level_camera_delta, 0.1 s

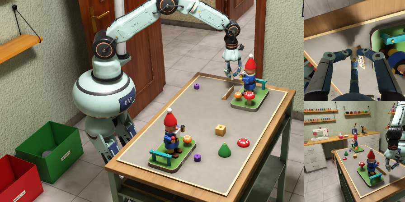R 323 1034 1924, 1 100 0, 27 0 -96, 15, tips 0 -15 146, 14 7 146, -14 8 146. Base. Camera 1126, -5 52 86, 100 9 0

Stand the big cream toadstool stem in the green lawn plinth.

R466469469500500500485t500509496i486493493m514493493 B500500500
